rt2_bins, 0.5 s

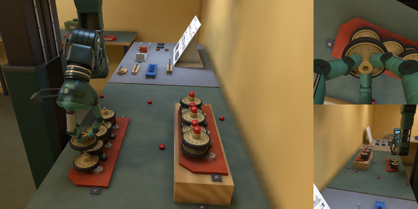R 117 -255 123, -1 0 -100, 11 99 0, 15, tips 0 -15 152, 14 8 152, -14 8 153. Base. Camera 356 -786 500, -7 89 -46, 100 9 2

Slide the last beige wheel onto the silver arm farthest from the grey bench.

0 128 128 119 128 128 128 254 128 128 128 128 128 128 128 128 128 128 128 128
